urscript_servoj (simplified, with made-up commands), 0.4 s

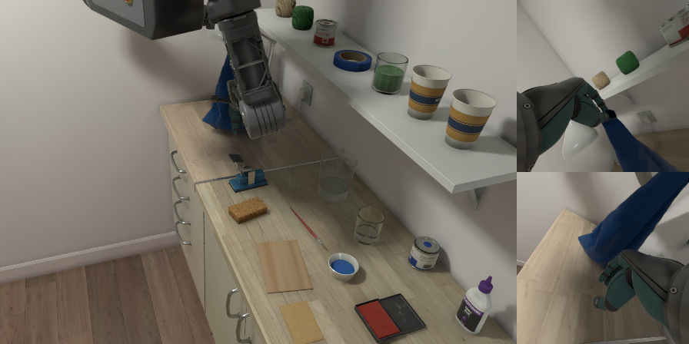R joints 3 25 -59 99 6 -43 16, 321 9 143, 1 0 -100, 68 73 0, 32, tips 15 23 124, 21 70 125, 4 70 125, -12 71 122. L joints 17 51 -64 138 -35 -79 81, 429 141 426, 57 2 -82, -82 -4 -57, 0, tips 17 -47 123, 21 -63 124, 4 -51 125, -13 -53 121. Torso joints 732. Base. Camera -646 -1049 958, 59 57 -57, 72 -69 6
right: servoj([0.0542, 0.4334, -1.0256, 1.7313, 0.0994, -0.7573, 0.2726])
right: rq_move(169)
right: set_thumb([0.015, 0.023, 0.124])
right: set_index([0.021, 0.070, 0.125])
right: set_middle([0.004, 0.070, 0.125])
right: set_ring([-0.012, 0.071, 0.122])
left: servoj([0.2884, 0.8827, -1.1221, 2.4085, -0.6048, -1.3762, 1.4147])
left: rq_move(255)
left: set_thumb([0.017, -0.047, 0.123])
left: set_index([0.021, -0.063, 0.124])
left: set_middle([0.004, -0.051, 0.125])
left: set_ring([-0.013, -0.053, 0.121])
set_torso([0.732])
set_base([0.000, 0.000, 0.0000])

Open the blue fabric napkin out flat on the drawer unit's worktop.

right: servoj([0.0429, 0.4050, -0.9894, 1.6767, 0.1260, -0.6992, 0.3165])
right: rq_move(171)
right: set_thumb([0.015, 0.025, 0.124])
left: set_thumb([0.016, -0.049, 0.122])
left: set_index([0.021, -0.062, 0.124])
left: set_middle([0.004, -0.050, 0.124])
